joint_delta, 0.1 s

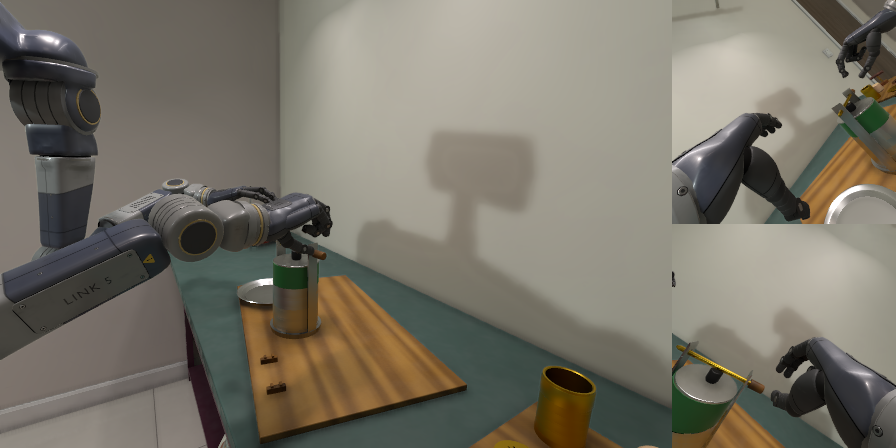R joints 11 8 -37 105 19 -27 -9, 527 42 229, 59 45 -67, 59 32 74, 26, tips 14 26 124, 24 67 125, 6 67 125, -10 40 66, -21 40 59. L joints 81 2 -24 108 82 -82 -75, 428 336 213, 70 -23 -68, -60 33 -73, 96, tips 15 18 119, 21 -112 120, 4 -113 122, -13 -113 118, -28 -110 98. Torso joints 614. Base. Camera 427 -509 360, 24 95 -18, 97 -24 2

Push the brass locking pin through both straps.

R539511511548561434458501t500500500i500500500m500500500r500500499l499500500 L500500500500500501500500t500500500r500500500l500500500 B500500500
